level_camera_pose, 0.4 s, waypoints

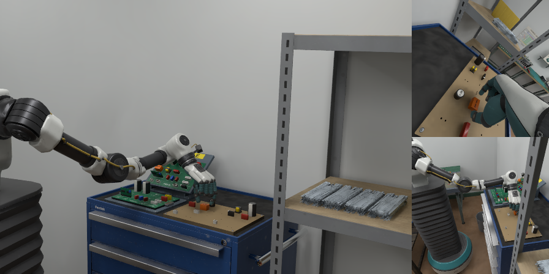R 11 555 1793, 3 100 -2, 82 -4 -57, 26, tips 15 18 124, 15 75 125, 6 44 75, -10 40 66, -22 39 60. Base. Camera 590, 0 18 98, 100 -3 0
R503639698503600498582496443026t500500500i500500500m500500500r500500500l500500500 B500500500

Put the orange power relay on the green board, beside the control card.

R503642698503600498582496443018t500506500i500495500m500500499 B500499500
